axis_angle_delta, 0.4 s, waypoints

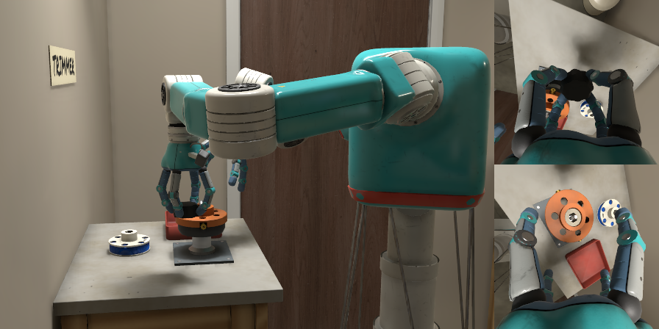R 414 114 162, 31 33 -89, 74 -68 0, 126, tips 0 -73 123, 72 0 123, 0 72 123, -72 0 123. L 412 295 132, -1 0 -100, 4 100 0, 41, tips 0 27 122, 27 0 123, 0 -27 123, -27 0 123. Base. Camera 19 1260 388, 27 -95 -16, -96 -27 0

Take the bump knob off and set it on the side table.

right position: -0.4 2.8 0.3; rotation: 0.87 -0.34 0.36 0.2; index: 0.0 0.0 0.0
left position: -0.4 2.6 -8.7; rotation: -0.03 0.03 -1.00 6.1; gripper: 2.6; thumb: 0.0 -1.5 -0.6; index: -2.3 0.0 -1.1; middle: 0.0 2.3 -1.1; ring: 2.3 0.0 -1.1
